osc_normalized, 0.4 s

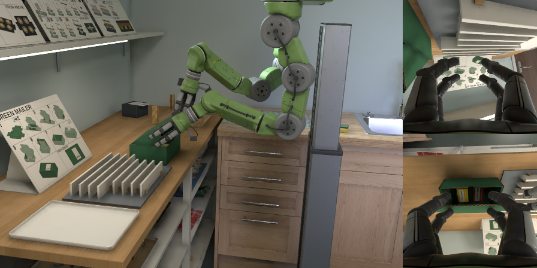R 464 -5 1083, 27 0 -96, 0 100 0, 70, tips 19 -43 146, 18 42 147, -18 43 147, -18 -43 146. L 516 217 1021, 78 28 -56, -24 96 13, 40, tips 18 28 146, 18 -28 146, -18 -28 147, -18 28 146. Base. Camera 47 1719 1477, 18 -95 -27, -98 -20 2

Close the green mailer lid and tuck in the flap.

[-0.062, 0.004, -0.124, 0.000, 0.036, -0.001, -0.11, 0.000, 0.000, 0.000, 0.000, 0.000, 0.000, 0.000, 0.000, 0.000, 0.000, 0.000, 0.000, 0.409, 0.000, -0.042, -0.154, 0.559, -0.179, 0.36, 0.000, 0.000, 0.000, 0.000, 0.000, 0.000, 0.000, 0.000, 0.000, 0.000, 0.000, 0.000, 0.000, 0.000, 0.000]
